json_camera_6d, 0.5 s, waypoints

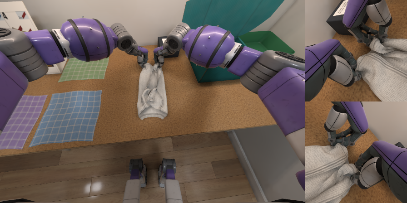R 38 -207 587, 3 52 86, -49 -74 46, 1, tips 16 42 122, 21 58 125, 4 56 124, -13 53 122. L -58 -209 594, -3 52 85, -52 72 -46, 0, tips 16 -44 122, 21 -57 125, 4 -55 124, -12 -53 121. Base. Head 0 62. Camera 442, 0 -47 -88
{"right": {"position": [0.038, -0.207, 0.587], "rotation": [-0.869, 0.437, -0.233, -0.494, -0.736, 0.463], "gripper": 0.001, "thumb": [0.016, 0.042, 0.122], "index": [0.021, 0.058, 0.125], "middle": [0.004, 0.056, 0.124], "ring": [-0.013, 0.053, 0.122]}, "left": {"position": [-0.058, -0.209, 0.594], "rotation": [0.854, 0.459, -0.246, -0.519, 0.720, -0.460], "gripper": 0.000, "thumb": [0.016, -0.044, 0.122], "index": [0.021, -0.057, 0.125], "middle": [0.004, -0.055, 0.124], "ring": [-0.012, -0.053, 0.121]}, "base": [0.000, 0.000, 0.000], "head": [0.000, 1.083]}

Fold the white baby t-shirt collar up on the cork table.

{"right": {"position": [0.038, -0.202, 0.566], "rotation": [-0.869, 0.437, -0.233, -0.494, -0.736, 0.463], "gripper": 0.000, "thumb": [0.017, 0.049, 0.120], "index": [0.020, 0.051, 0.122], "middle": [0.005, 0.055, 0.124], "ring": [-0.013, 0.053, 0.122]}, "left": {"position": [-0.058, -0.205, 0.572], "rotation": [0.854, 0.459, -0.245, -0.519, 0.720, -0.460], "gripper": 0.000, "thumb": [0.016, -0.052, 0.119], "index": [0.021, -0.049, 0.122], "middle": [0.004, -0.053, 0.124], "ring": [-0.012, -0.052, 0.121]}, "base": [0.000, 0.000, 0.000], "head": [0.001, 1.083]}
